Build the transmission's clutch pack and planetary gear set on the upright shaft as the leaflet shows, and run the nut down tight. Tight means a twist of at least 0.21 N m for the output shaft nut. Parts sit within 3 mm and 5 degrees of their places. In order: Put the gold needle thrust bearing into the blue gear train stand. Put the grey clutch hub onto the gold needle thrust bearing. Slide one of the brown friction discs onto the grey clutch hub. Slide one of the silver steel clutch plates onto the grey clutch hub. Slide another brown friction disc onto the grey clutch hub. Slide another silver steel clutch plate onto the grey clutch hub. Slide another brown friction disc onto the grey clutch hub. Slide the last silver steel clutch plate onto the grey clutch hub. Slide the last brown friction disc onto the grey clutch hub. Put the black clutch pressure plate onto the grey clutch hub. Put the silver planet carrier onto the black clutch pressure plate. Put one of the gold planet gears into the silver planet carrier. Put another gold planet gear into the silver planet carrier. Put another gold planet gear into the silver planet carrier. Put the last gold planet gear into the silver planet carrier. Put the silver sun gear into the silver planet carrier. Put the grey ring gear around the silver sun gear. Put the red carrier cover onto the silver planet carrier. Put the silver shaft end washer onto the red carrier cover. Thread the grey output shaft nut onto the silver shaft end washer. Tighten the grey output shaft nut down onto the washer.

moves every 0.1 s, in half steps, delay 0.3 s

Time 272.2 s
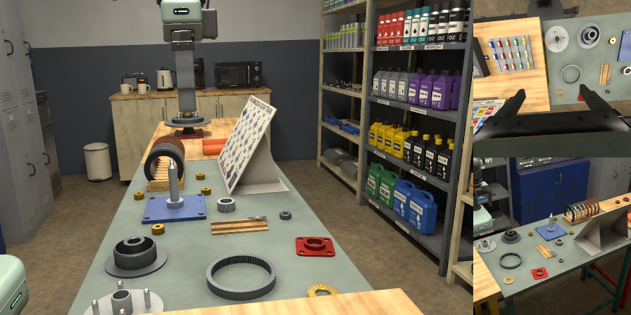C516 R481520380500600500488500599110e393459363

hold
B500504500
B500514500
B500528500
B500541500
B500550500
B500557499
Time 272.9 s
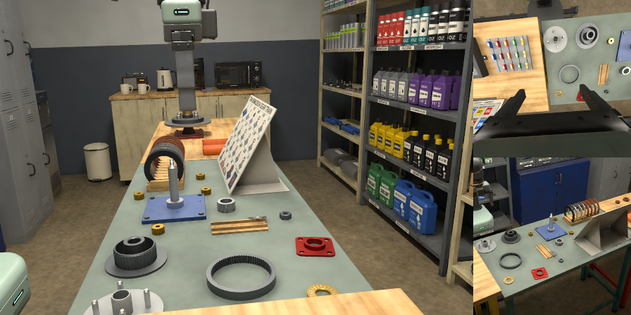C516 R481520384500600500488500599110e392459365

B500561499
B500560500
B500556500
B500550500
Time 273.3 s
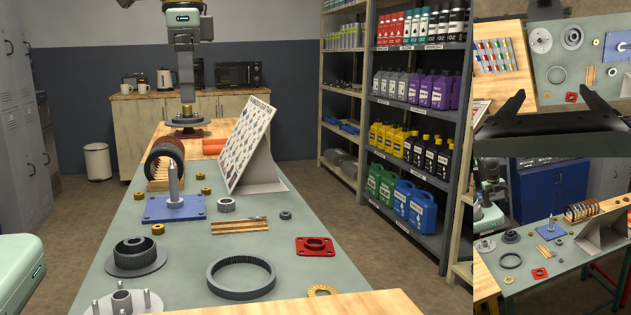C516 R478520407500600500488500599110e390459386

B500541499
B500529499
B500515500
hold
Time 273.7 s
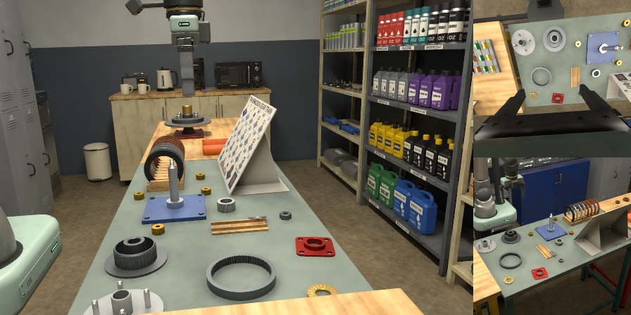C516 R475520431500600500488500599110e387459411

hold
hold
hold
hold
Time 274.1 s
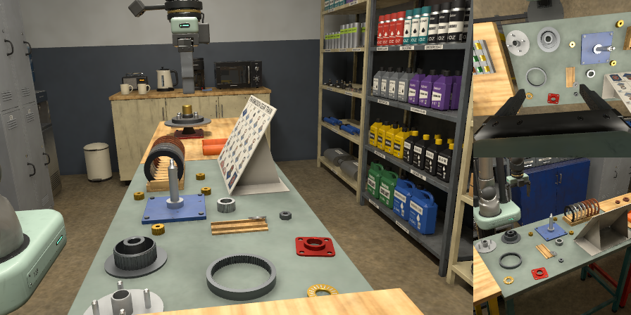C516 R475520436500600500488500599110e386459419

hold
R513518491498494504464
R529540480496486506500
R548562469493478510500
R554574463491472511500
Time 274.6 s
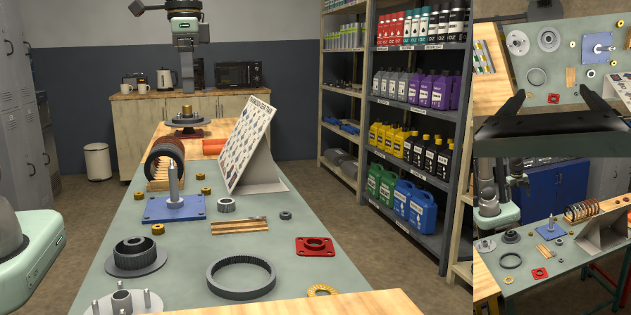C516 R475521436500600500488500599110e386459418

R561582460489470513500
R561582458489468513500
R561580458489468511500
R563582458489470511500
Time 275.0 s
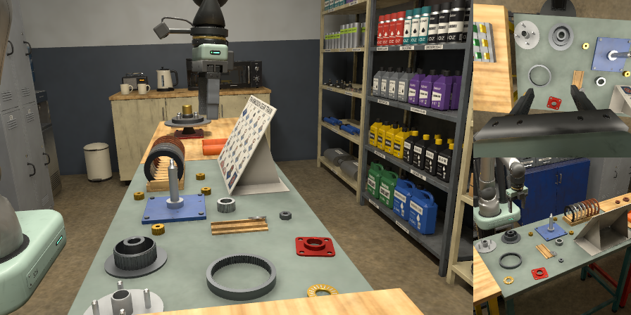C516 R485535429492599493470504595074e399462421

R563582458489470511500
R563582458489470511500
R561580458489470511500
R563580460489470513500
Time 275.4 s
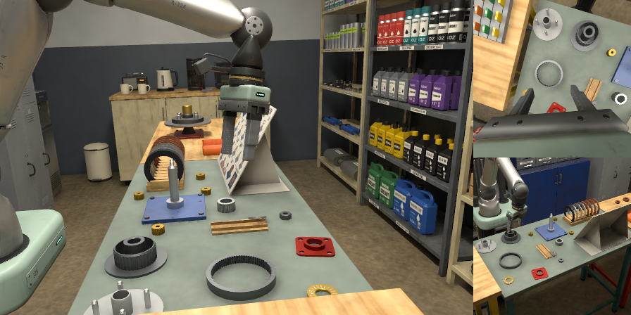C516 R499553419485597483448507585074e418471422

R563580458489468511500
R563582458491468511500
R563580458491470511500
R565580458489470511500
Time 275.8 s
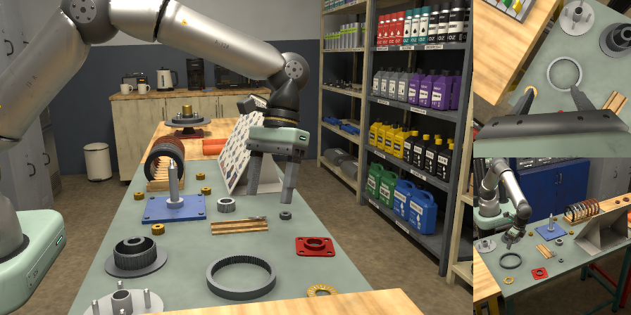C516 R513571410480594472429506570074e437485422

R561580460489470511500
R556578463489472509500
R544564473492480506500
R527544484496488504500
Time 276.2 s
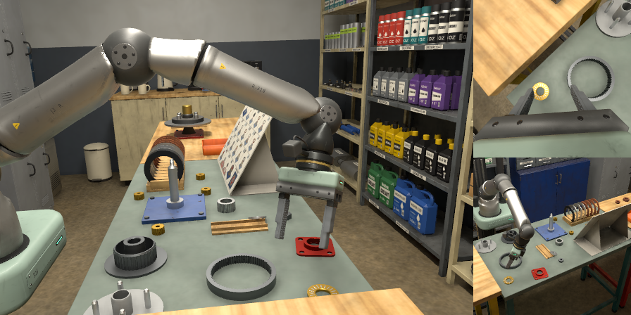C516 R526589401479589460414502551074e452503421

R512522493
hold
R500498500
hold
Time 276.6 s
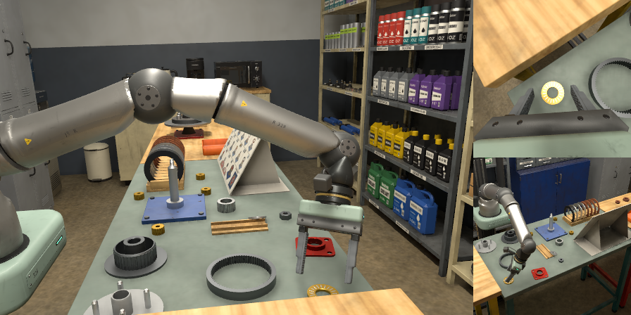C516 R534601395479586454408499539074e460521421

R500502500
R498510500
R498520498
R498528498
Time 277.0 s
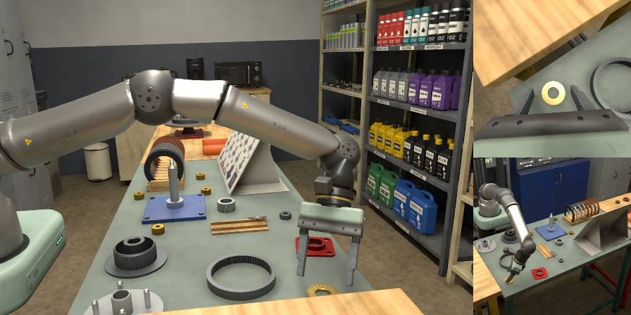C516 R534602395480586454408500539074e460522421

R496530500
R498522500
R500510500
hold
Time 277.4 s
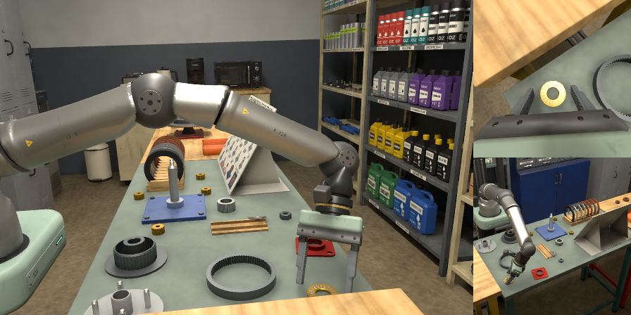C516 R534606395480586454408500539074e461523421

hold
R500500500500500500460
R500500500500500500460
R500500500500500500460
R500500500500500500490
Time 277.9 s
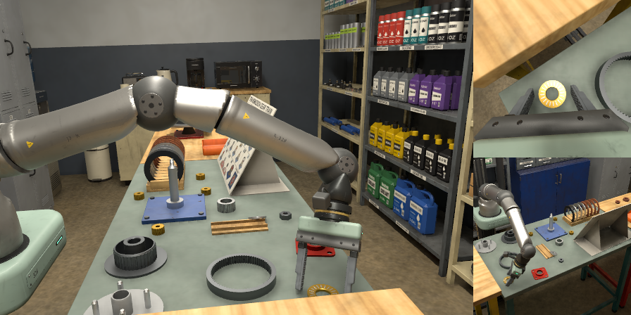C516 R534608395480586454408500539074e461524421

R500500500500500500490
R500500500500500500490
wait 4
R498486504
R493470510
R476464529
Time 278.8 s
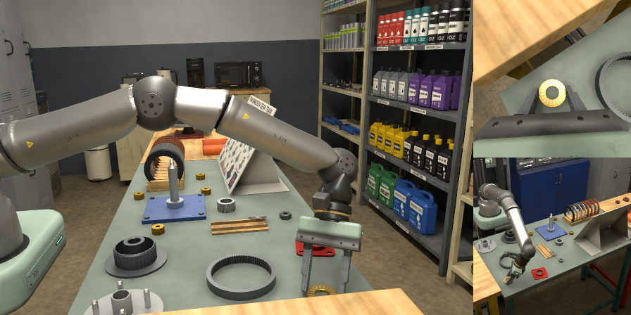C516 R534609395480586454408500539053e461524421

R459466552
R446464569
R439466575
R437468576
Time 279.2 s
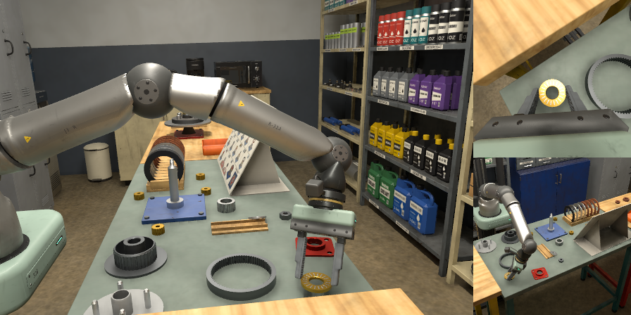C516 R530603399480586454408500539053e459518422

R437470578
R437472580500500500500
R437472580
R437472578
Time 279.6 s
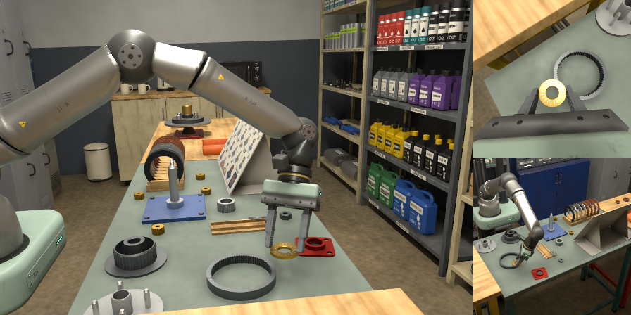C516 R517595416481586454408500539053e451503430

R437472578
R437472578
R437472578
R437472578
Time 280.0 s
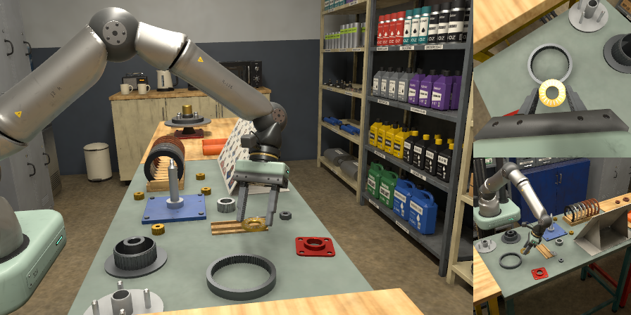C516 R503589433481586453408501539053e441493438

R437470578
R437470578
R435472578
R437472578
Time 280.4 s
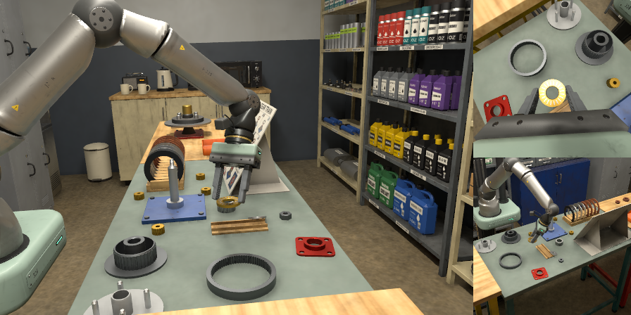C516 R489583451481586453408501539053e432486444

R437472578
R437472578
R437474578
R437474578
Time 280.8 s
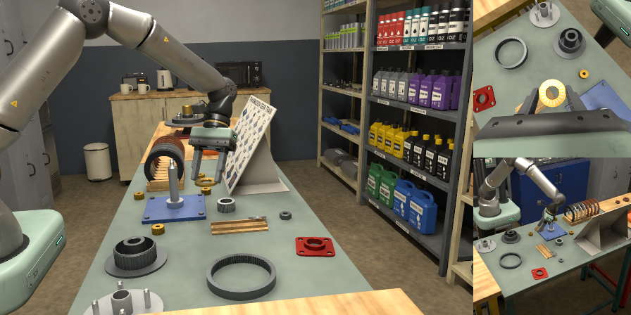C516 R475577468481586453408501539053e424481449

R437474578
R439476575
R446482567
R463494548
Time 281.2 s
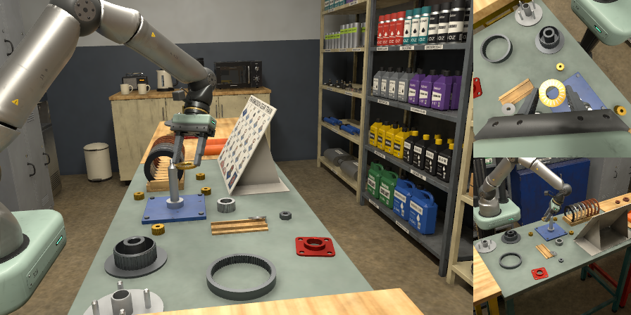C516 R461571485481586453408501539053e417480454

R478506527
R489506511
hold
hold
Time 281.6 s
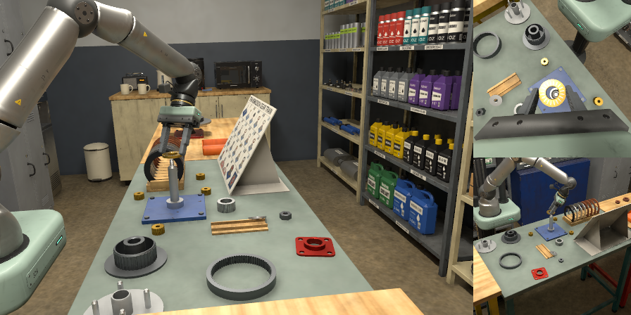C516 R451568498481586453408501539053e413480459

hold
hold
hold
R502500498
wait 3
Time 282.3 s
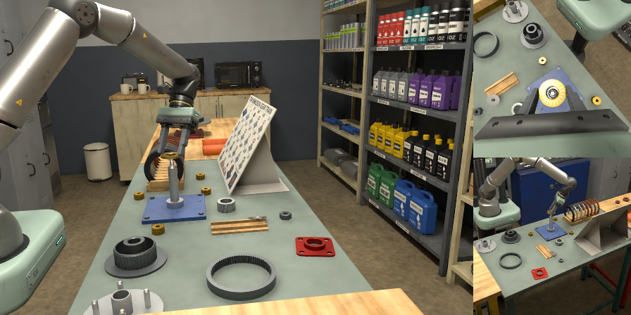C516 R450569499481586454408500539053e413480460

R500518502
R500534504
R500538504
R500538502
R500546500
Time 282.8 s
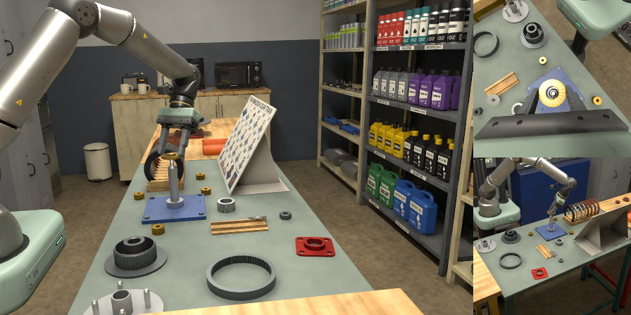C516 R451570499481586454408500539053e414481460

R500556500
R500562500
R500566500
R500566500
